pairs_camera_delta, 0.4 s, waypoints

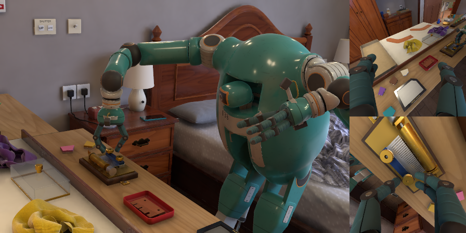R -221 107 1446, -7 95 30, -100 -6 -5, 30, tips 0 -24 145, 12 23 147, -12 24 147. L 173 30 990, -93 36 3, -2 -15 99, 126, tips 0 75 145, 12 -74 147, -12 -74 147. Base. Camera 630, 7 -95 -31

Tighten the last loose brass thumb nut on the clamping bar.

R: position x=+0 y=+2 z=+1 rotation rx=+3.9 ry=-52.4 rz=-16.6 grip=-5 thumb thumb_x=+0 thumb_y=+4 thumb_z=+0 index index_x=+0 index_y=-5 index_z=+0 middle middle_x=+0 middle_y=-5 middle_z=+0 | L: position x=+0 y=+0 z=+0
